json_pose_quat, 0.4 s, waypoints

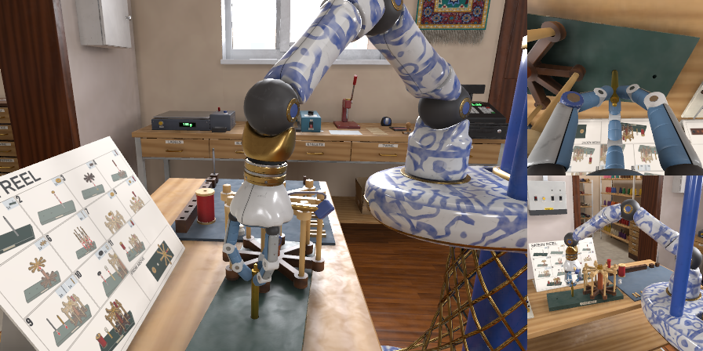R 467 411 105, 9 1 -100, 50 86 5, 6, tips 0 -12 146, 10 5 146, -10 5 146. Base. Camera 419 904 405, 7 -96 -28, -100 -7 0
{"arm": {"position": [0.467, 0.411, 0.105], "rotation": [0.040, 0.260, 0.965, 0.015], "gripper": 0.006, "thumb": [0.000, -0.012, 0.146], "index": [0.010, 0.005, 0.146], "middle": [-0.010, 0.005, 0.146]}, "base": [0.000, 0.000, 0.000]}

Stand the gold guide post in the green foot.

{"arm": {"position": [0.468, 0.411, 0.097], "rotation": [0.035, 0.257, 0.966, 0.012], "gripper": 0.000, "thumb": [0.000, 0.000, 0.140], "index": [-0.006, -0.004, 0.136], "middle": [0.005, -0.005, 0.135]}}
